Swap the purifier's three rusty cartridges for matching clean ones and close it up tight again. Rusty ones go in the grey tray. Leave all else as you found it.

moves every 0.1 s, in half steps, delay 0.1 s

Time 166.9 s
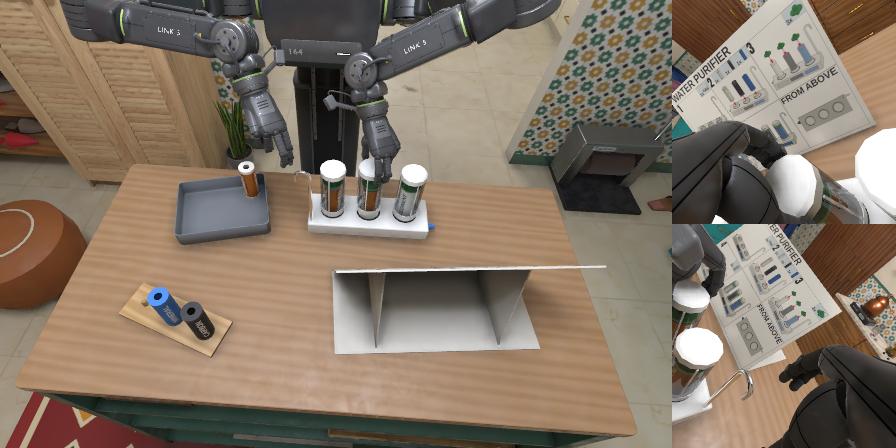C553 R471629395500600500552501415062t513502605i520576606m505576605r492533556l482532550e387583438 L521644398499600500463500593049t514494605i520431605m505432605r492464547l482465543e578562425

R504500504t500509499i500490499m500488500 L502384504500560500500e572444586
R520502505t500505500i500494500m500495500 L502364504500570500500e592468594
R546506505500502500500t500506500i500494500m500495500 L504362506500572500500e594492592
R584514505500504500500t500505500i500496500 L525374510500570500500e602518594
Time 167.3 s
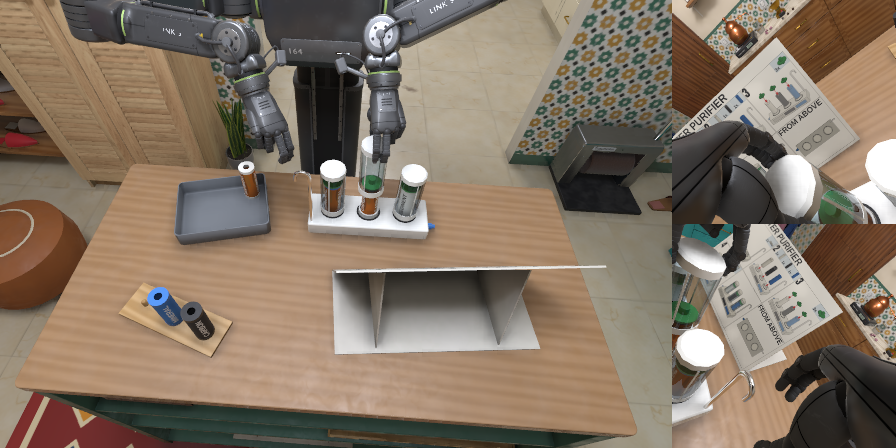C553 R474630396500600500552500414043t513510604i520567605m505566605r492533556l482532550e389582436 L521625398500600501498499600049t513494605i520432605m505432605r492464547l482465543e591555439

R619522506500506500500 L549386517500570500500
R645528509498508500500t500503500m500498500 L580400529500572500500
R661532512498510500500t501512499i499494500m500494499r500501498l500501499e655496420 L601414538500574502500
R663534512498510500500t500501500i499500500m500499500r500501500l500501500e666486435 L597440538500566502500
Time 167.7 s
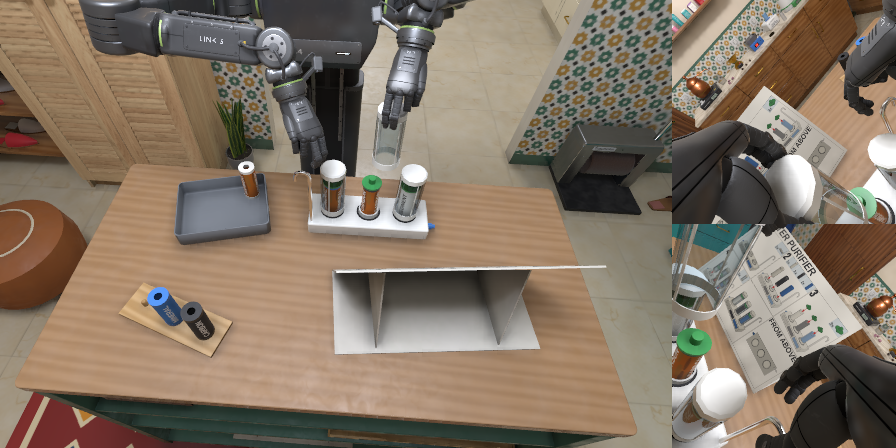C553 R495634396499600501548501412034t513516604i520563605m505562605r492534555l482533550e408582423 L532607402500600500537500593049t513494605i520432605m505432605r492464547l482465543e609565456

R655534512498508498500i500501500m500501500l500500501e663488454 L578466533500552502500
R627530510498506498500r500500501e634504469 L547486521500532500500
R595524508e603514481
R554516505
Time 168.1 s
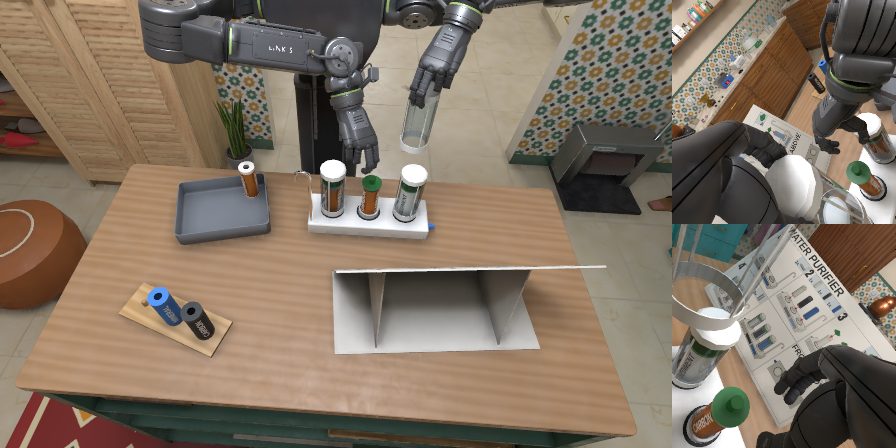C553 R518639398499600501545501410036t513515604i520564605m505563605r492534556l482533550e432581417 L542603406499600500558501582049t513494605i520432605m505432605r492464547l482465543e617577465

hold
R508502503 Lt500468493m501516496
hold
L500498504
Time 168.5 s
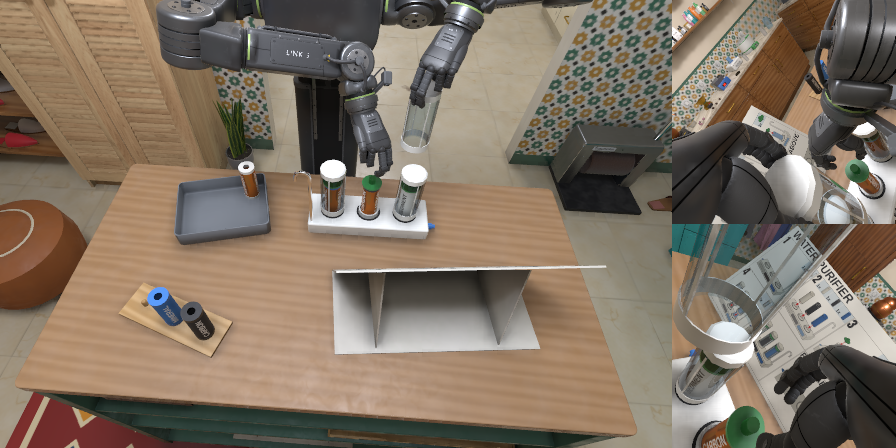C553 R522640398500600500544500410036t513515604i520564605m505563605r492534556l482533550e436582416 L542603406499600500558500581049t511494604i520432605m506432605r492464547l482465543e617577465

R498498502
Lt504467493i498517497
hold
R494498500
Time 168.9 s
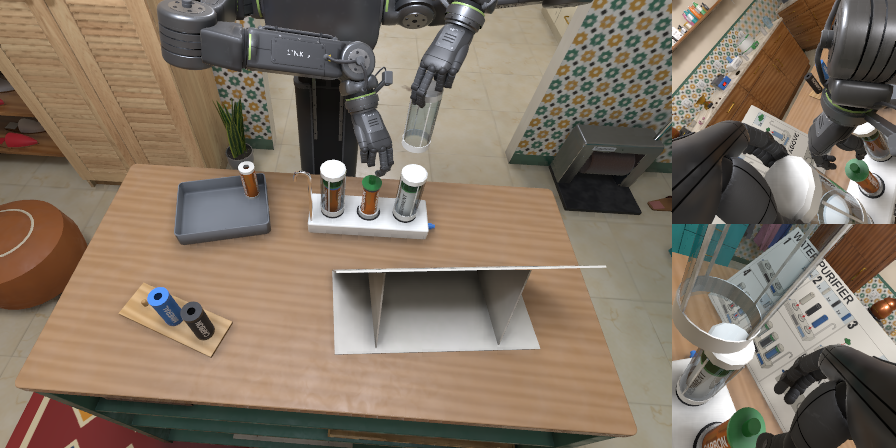C553 R522640398500600500544500410036t513515604i520564605m505563605r492534556l482533550e436582416 L542603406499600500558500581049t510494604i521432605m506432605r492464547l482465543e617577465

hold
hold
Lt505467493i497517497m499516496
hold
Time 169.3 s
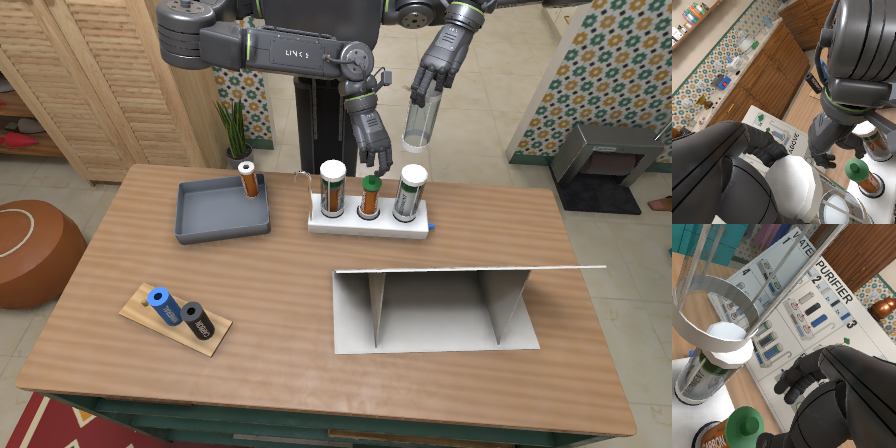C553 R521640398500600500544500410036t513515604i520564605m505563605r492534556l482533550e436582416 L542603406499600500558500581049t511494604i521432605m506432605r492464547l482465543e617577465

hold
R496518504t500505500i500496500m500495500
R496540504
R496560504i500496500 L496498502
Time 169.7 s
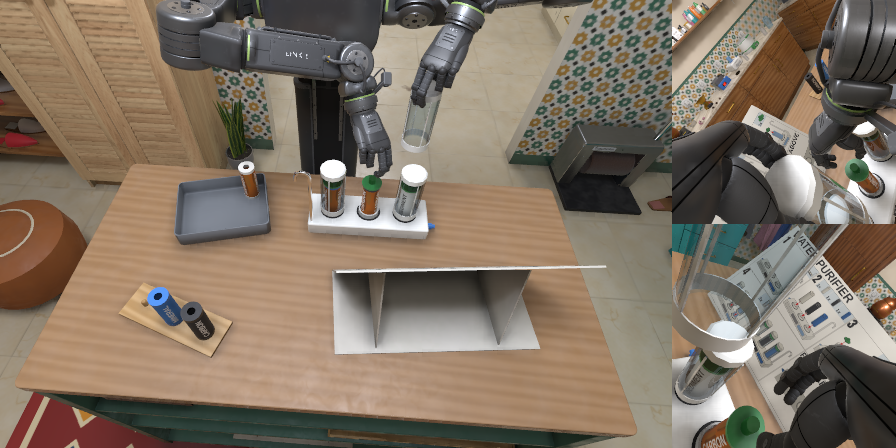C553 R521642398500600500544500410032t513517604i520562605m505561605r492534556l482533550e436583416 L542603406499600500558500581049t513494604i519432605m506432605r492464547l482465543e617577465

R498562502t500504500i500496500m500495500
R498546502i500496500m500495500
R498524502t500503500i500496500
Rt500503500i500496500m500495500
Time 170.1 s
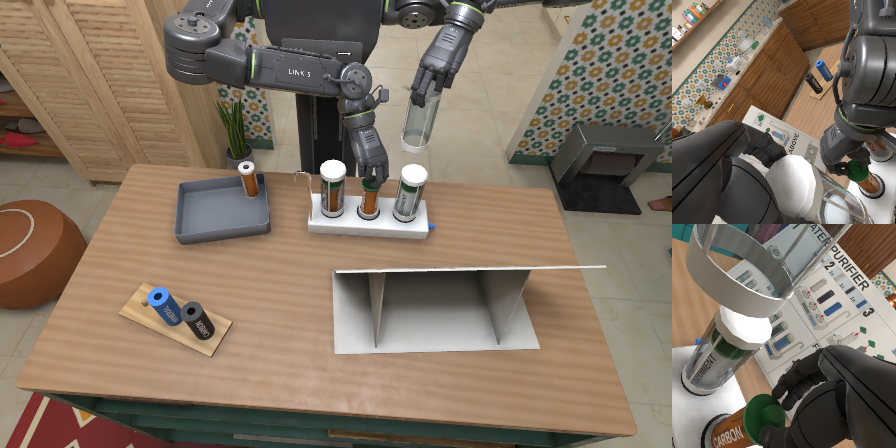C553 R521651398500600500544500410021t513522604i520557605m505554605r492534556l482533550e436589415 L542603406499600500558500581049t513494604i519432605m506432605r492464547l482465543e617577465

Rt500503500i500496500m500495500
Rt500503500i500496500m500495500
Rt500503500i500496500m500495500
Rt500504500i500496500m500495500
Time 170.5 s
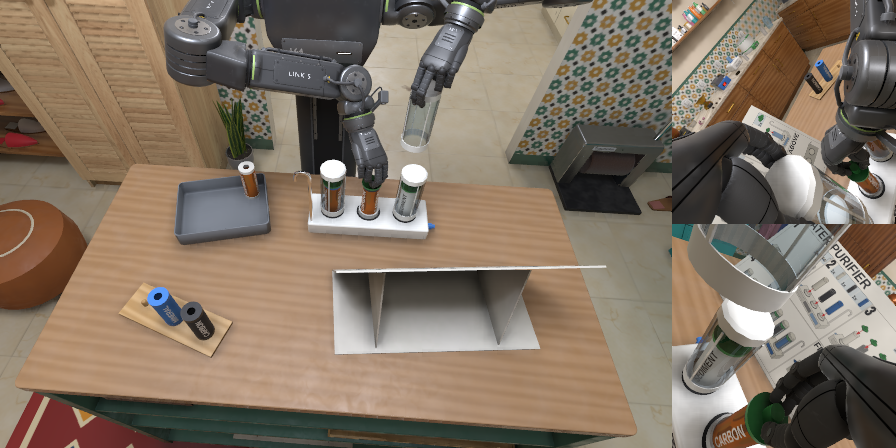C553 R521652398500600500544500410013t513525604i520552605m505549605r492534556l482533550e436589415 L542603406499600500558500581049t513494604i519432605m506432605r492464547l482465543e617577465

Ri500496500m500495500
Rt500499500i500496500m500500499
Rt500503499i499500500m500498499 Lt501467493i499517497
Rt500509498i499498499m500496498r500500498l501500499
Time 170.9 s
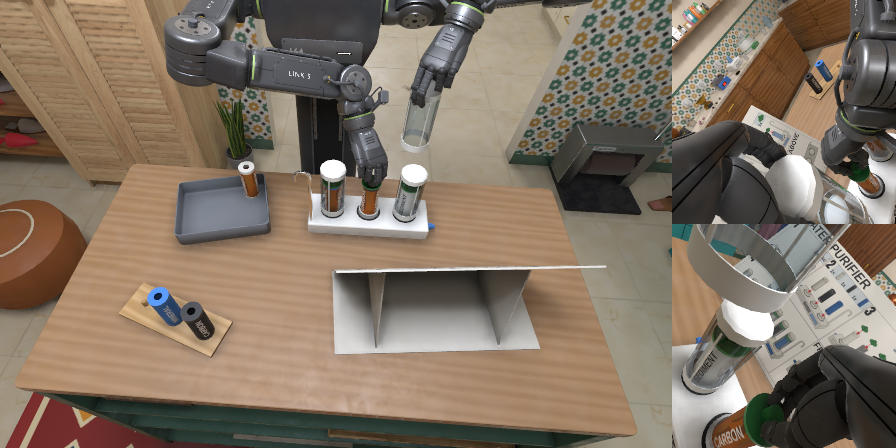C553 R521651398500600500544500410011t513525605i520549605m505548605r492534556l482533550e436589415 L542603406499600500558500581049t513494604i519432605m506432605r492464547l482465543e617577465

Rt501515495i499496498m500493497l501500498
R500500504t501511497m500494498r500500497
Rl501500498
Rt500510497m499493497r500500498l501500498
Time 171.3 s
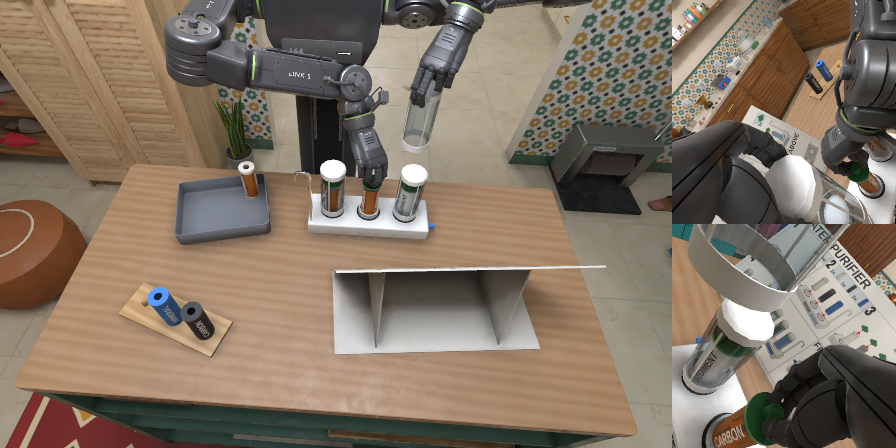C553 R521652398500600500544500410009t513527604i520550605m506547606r492534553l483533548e437589415 L542603406499600500558500581049t512494604i520432605m506432605r492464547l482465543e617577465

Rr500500498
Rt500511497i499495498r500500498l500500498
Rr500500498l500500498
Rr500500498
R498488502t501512496r500500498l500500498e502486502
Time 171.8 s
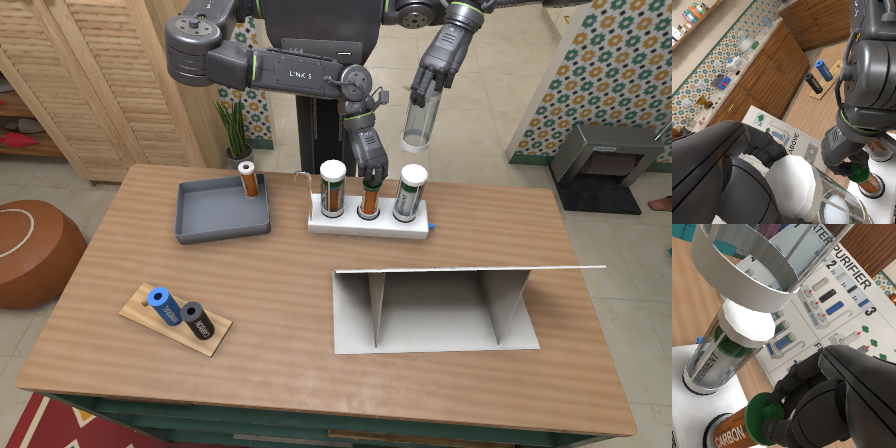C553 R521652398500600500544500410009t513527604i520550605m505547605r492534550l483533546e437589415 L542603406499600500558500581049t512494604i520432605m506432605r492464547l482465543e617577465

R498468502i499494498r500500498
R492442497r500501498l500501499
R479420487l500501499
R454414467500504500500
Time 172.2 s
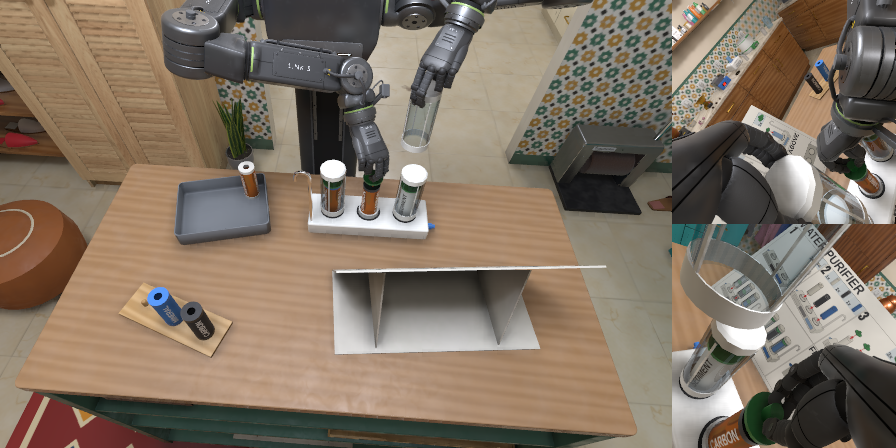C553 R520644397500600500544500410008t513528604i520550605m505546605r492534548l482533544e435585416 L542603406499600500558500581049t512494604i520432605m506432605r492464547l482465543e617577465

R426424443500506500500r500501499l500501499
R401444420500510500500e417474519
R384464405500514500500
R377482400500518500500t500513496i498493498m500493497r499501499l500501500 Lt503467493
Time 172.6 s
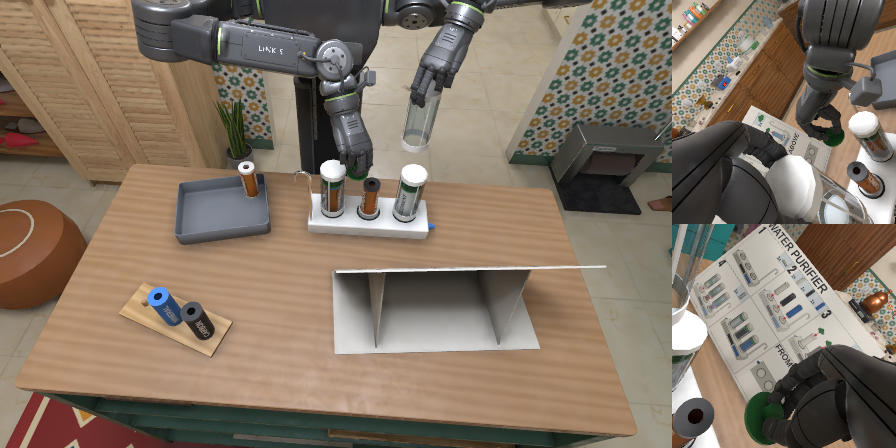C553 R507634386500600500540500408008t513528604i520550605m505546605r492535547l482534543e422580419 L542603406499600500558500581049t512494604i520432605m506432605r492464547l482465543e617577465

R373496398500520500500t500514496
R373506398500522500500
R373512398500522500500i499492497e445520518
R373516398500522500500e457518515
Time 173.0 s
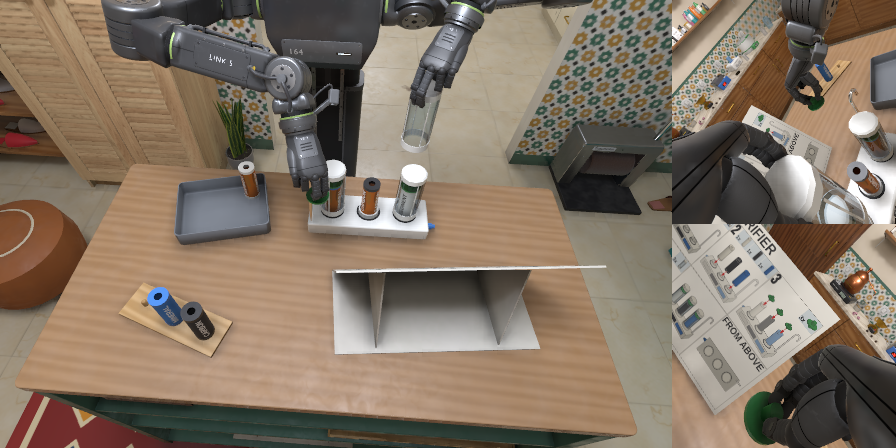C553 R486634368500600501529501404008t513528604i520550605m505546606r491536547l482535543e410582422 L542603406499600500558500581049t512494604i520432605m506432605r492464547l482465543e617577465

R373520398498522502500e467516512
R373524398498522502500
R373526398498522502500
R373528398498522500500
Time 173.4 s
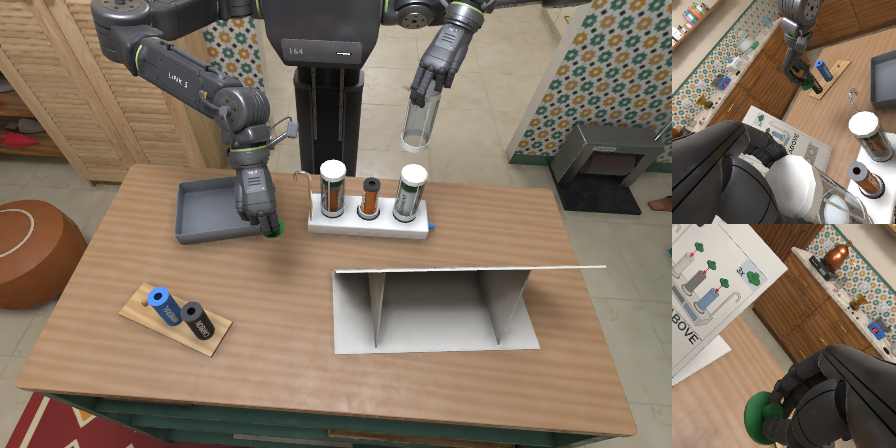C553 R466638351500600501517501401008t513528604i521549605m505546606r491536547l482535543e405586424 L542603406499600500558500582049t512494604i520432605m506432605r492464547l482465543e617577465

R375528400498522500500
R378530402498520500500
R384528405498516500500
R399526418498512500500
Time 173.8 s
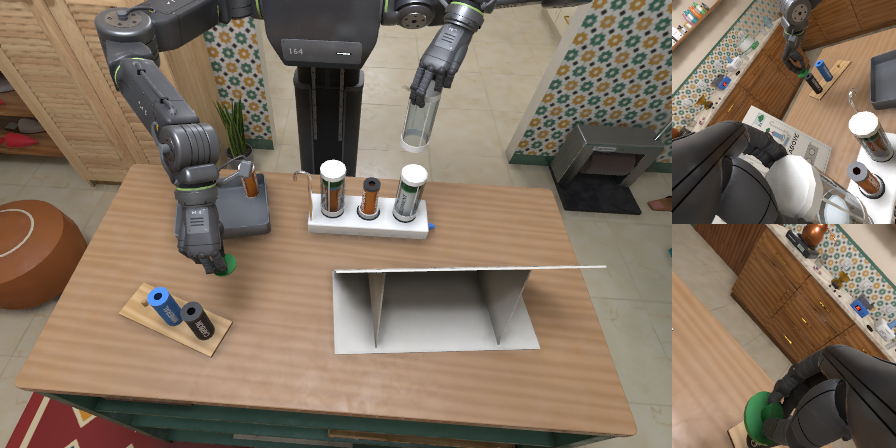C553 R446643334500600502506502400008t513528604i521549605m505546606r491536547l482535543e407592422 L542603406499600500558500582049t512494604i520432605m506432605r492464547l482465543e617577465

R420520435496508500500
R445514457496506502500
hold
R490500493498502502500
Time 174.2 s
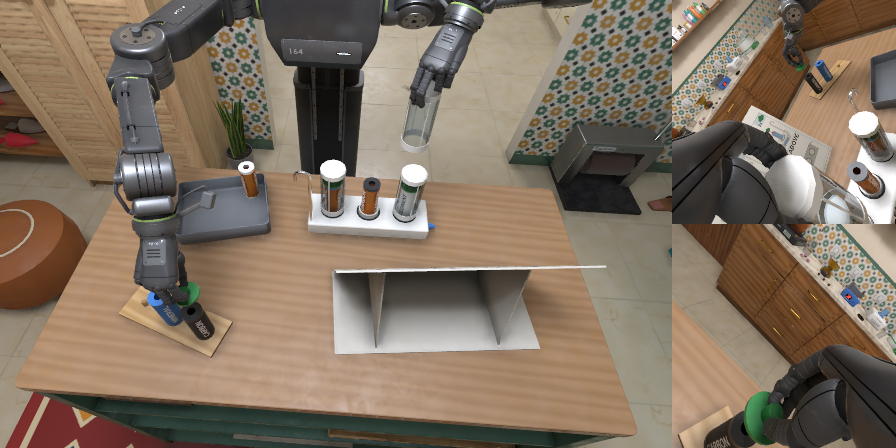C553 R435646325500600501502501400008t513528604i521549605m505546606r491536547l482535543e411596420 L542603406499600500558500582049t512494604i520432605m506432605r492464547l482465543e617577465

Lt504467493i498517497
R500498502
Rt502514495m499492496
R500502502
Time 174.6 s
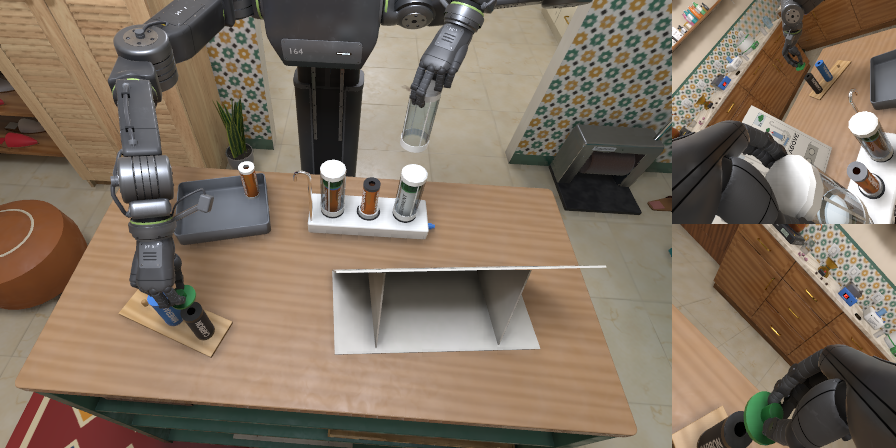C553 R434646324500600501502501400008t513528604i521549605m505546606r491536547l482535543e412596420 L542603406499600500558500581049t514494604i520432605m506433605r492464547l482465543e617577465

R498518502
R498538502
R498556504e512522495
R498562504t500509497i498495498m500496498e512530497
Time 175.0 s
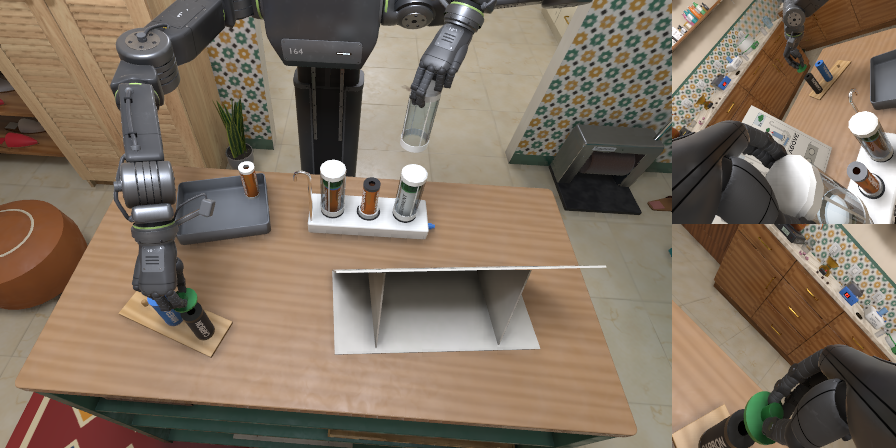C553 R434651324500600501502501400007t514528604i521550605m505545605r491536547l482535543e413599420 L542603406499600500558500581049t514494604i520432605m506433605r492464547l482465543e617577465

R498556504e514526495
R498546504i498494498
Lt501467493
R500512504
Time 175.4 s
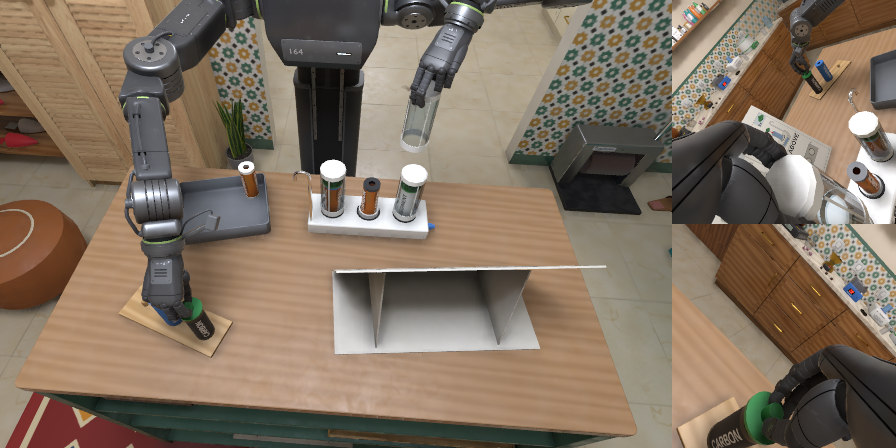C553 R434659324500600501502501400008t514527604i520550605m505545605r491536547l482535543e415602419 L542603406499600500558500581049t514494604i520432605m506433605r492464547l482465543e617577465

hold
hold
Rt500511497
hold
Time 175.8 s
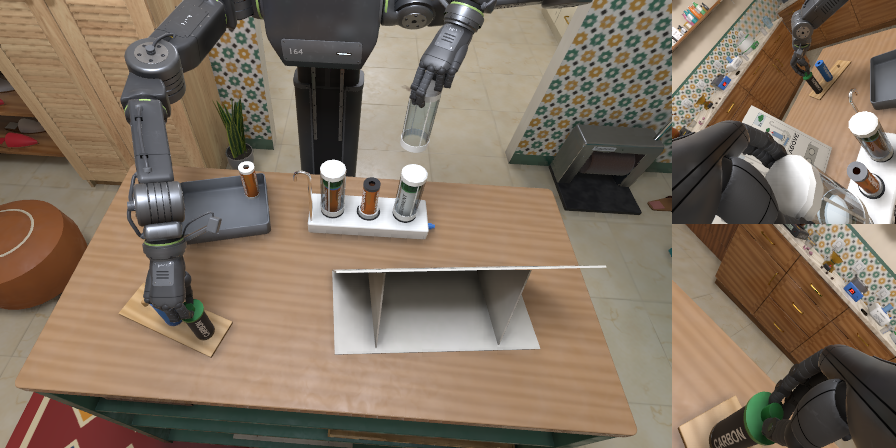C553 R434660324500600500502500400008t514527604i520550605m505545605r491536547l482535543e415602419 L542603406499600500558500581049t513494604i520432605m506433605r492464547l482465543e617577465

Ri499493498
Rt500512496
hold
R500498504m500495498
Rt499512496m500495497
Rt499513496i498492497
hold
Rm500494497
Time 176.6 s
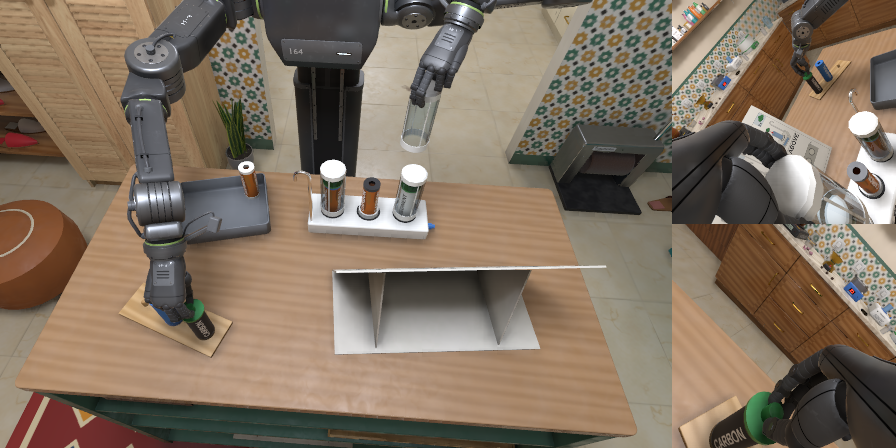C553 R435660324500600500502500400008t513528604i520550605m505546605r491536547l482535543e415602419 L542603406499600500558500581049t513494604i520432605m506433605r492464547l482465543e617577465

hold
Rt500507498i500496499m500497499
Rt500501500i501500500m499500500
Rt500499500i500501500m500501500 Lt500467493m500515497
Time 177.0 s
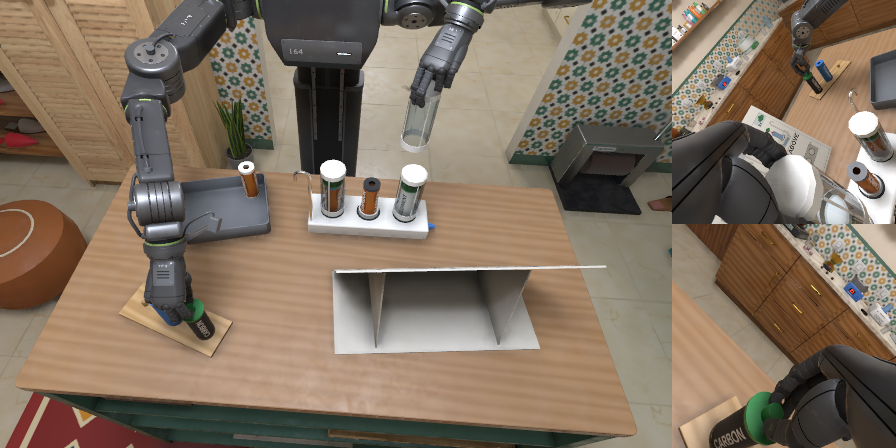C553 R435660324500600500502500400008t513527604i520550605m505546605r491536547l482535543e415602419 L542603406499600500558500581049t513494604i520432605m506433605r492464547l482465543e617577465

R498498504500498500500t500498500i499502500m500502500
Rt500498500i499502500m500502500
Rt500497500i500503500m500503500
R500488504t500492500i500508500m500512500r500499503l500499502
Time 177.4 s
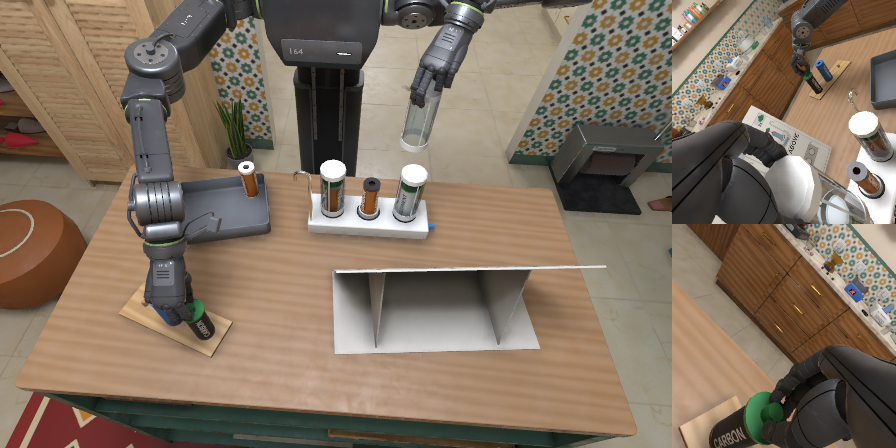C553 R434660324500600501503501400013t513525605i519553605m505548606r491536547l482535543e415602419 L542603406499600500558500581049t511494604i520432605m506432606r492464547l482465543e617577465

R500468504t500487500i500513500m500517500 Lt504467494m499516496
R507452510t500484500i500517500m500520500r500498506l501498505
R519446519500498500500t500483500i500517500m501518500l500499502
R543448541500494500500t500489500i500511500r500500503l501498503
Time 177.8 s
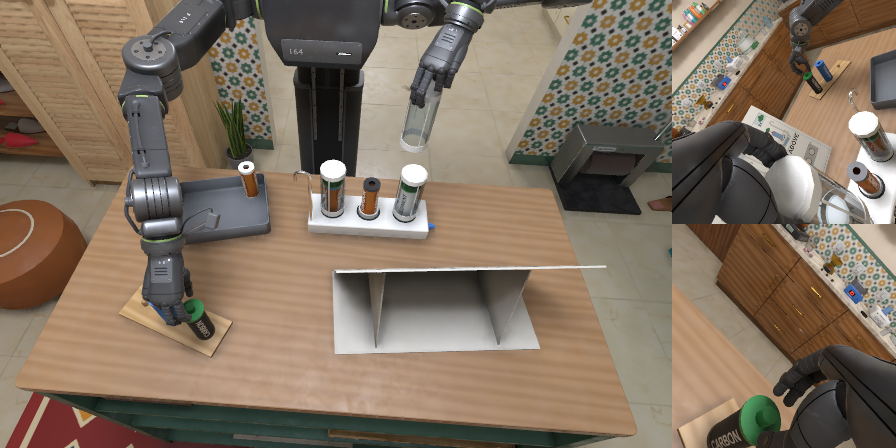C553 R435655325500600500503500400043t513511605i520568606m505567606r491534551l482533546e413599420 L542603406499600500558500581049t511494604i520432605m505432606r492464547l482465543e617577465

R570452566500492500500r500500502l501499502
R596456586500488498500
R613460601500486498500r500500502e471454516 Lt504467493
R621466607502484498500l500500501e485458511
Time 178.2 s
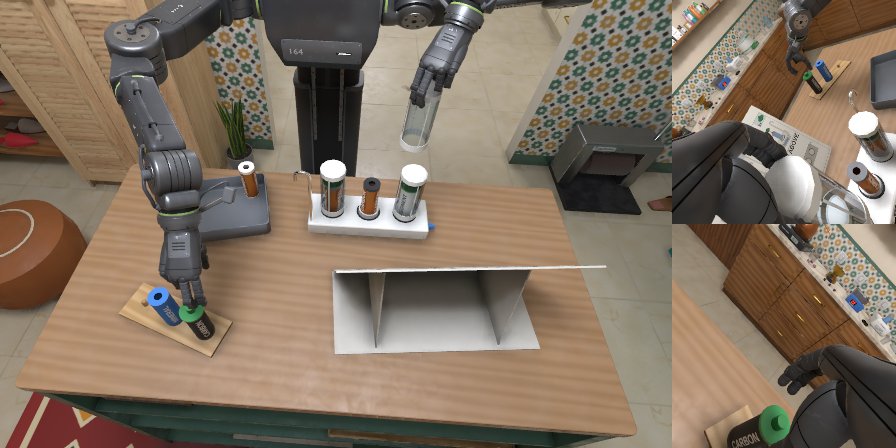C553 R447647335500600500508500400060t513503605i520575606m506575606r491534554l482532549e405592423 L542603406499600500558500581049t511494604i520432605m505432606r492464547l482465543e617577465

R625470610502482500500
R627472610502480500500
R627474612502478500500l500501501
R627476612502476500500
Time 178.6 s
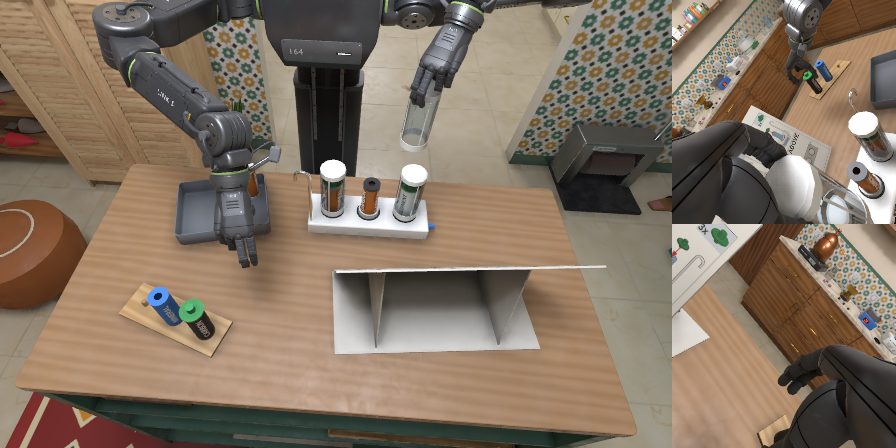C553 R467642352499600499517499402060t513503605i520575606m506575606r491534555l482532550e406587424 L542603406499600500558500581049t513494604i520432605m505432606r492464547l482465543e617577465

R627480612502476500500e543478483
R627486612502478500500e551480481
R627488612502478498500e563482478
R629494612502478498500e571486477
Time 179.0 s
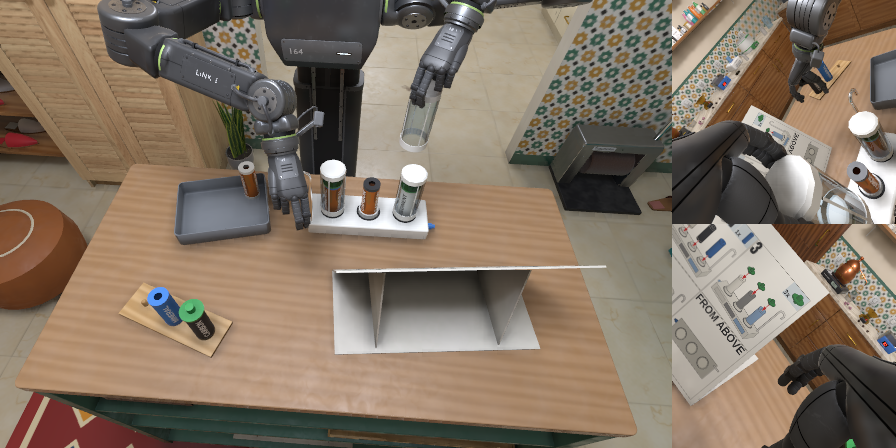C553 R488639370499600499530500405060t513503605i520575606m506575606r491534555l482533550e413583421 L542603406499600500558500581049t513494604i520432605m505432606r492464547l482465543e617577465

R627498612502480498500
R623506608502482500500
R617516605502486500500
R598528588500488500500
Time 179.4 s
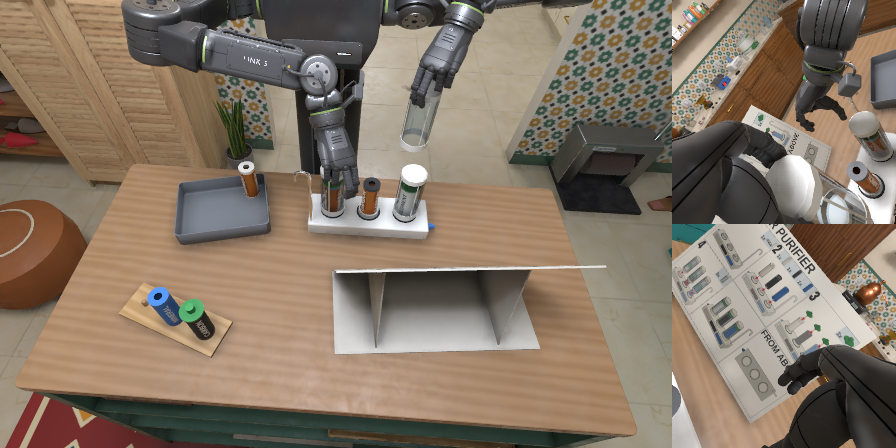C553 R509639388499600500540500408060t513503605i520575606m506575606r491534555l482533550e427582417 L542603406499600500558500581049t513494604i520432605m505432606r492464547l482465543e617577465

R570538566
R541536540
R517524519
hold
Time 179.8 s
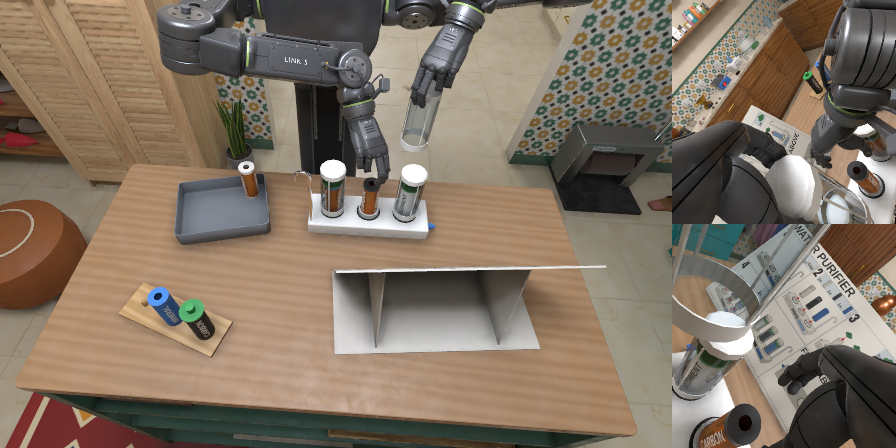C553 R521645398499600500544500410060t513503605i520575606m506575606r491534555l482533550e436586416 L542603406499600500558500581049t513494604i520432605m505432606r492464547l482465543e617577465

hold
hold
hold
hold
hold
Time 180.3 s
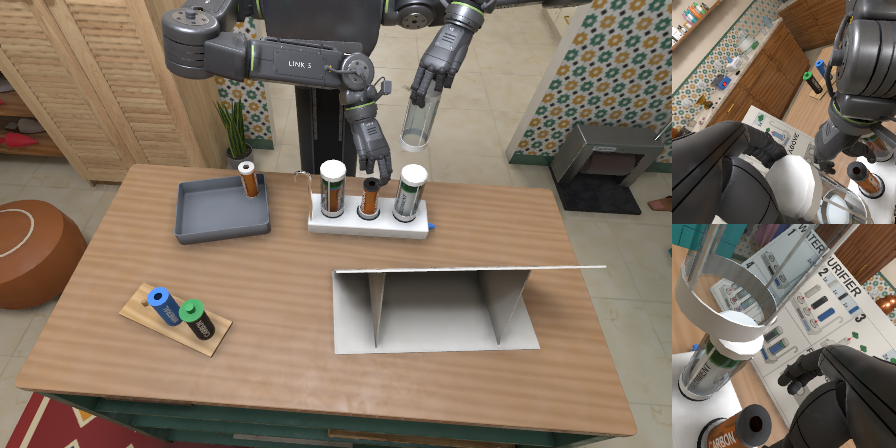C553 R522646398500600500544500410060t513503605i520575606m506575606r491534555l482533550e436586415 L542603406499600500558500581049t513494604i520432605m505432606r492464547l482465543e617577465

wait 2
R496514502t500504500i500496500m500495500
R496530500e502514498
R496554500m500495500e506524498
R496566502t500504500i500496500m500495500
R496568502i500496500m500495500
